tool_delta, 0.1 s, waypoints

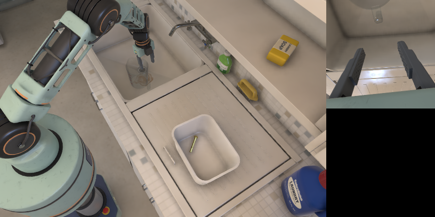R -79 921 795, 9 99 -11, 78 0 63, 56. Camera 1885, 0 86 51, 100 0 0

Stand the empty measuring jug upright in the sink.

R500500492500500500500
